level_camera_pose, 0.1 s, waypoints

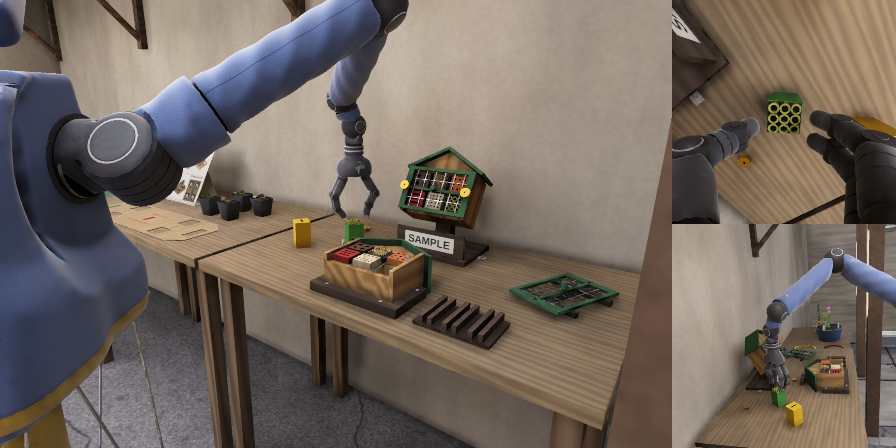R 54 360 1375, 0 100 0, -98 0 -21, 59, tips 0 -41 176, 15 40 178, -15 40 178. Base. Camera 480, 0 28 96, 100 1 0
R514590594500600500402500479059t500500500i500500500m500500500 B500500500

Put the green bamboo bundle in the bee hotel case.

R514592594501600500402501478059
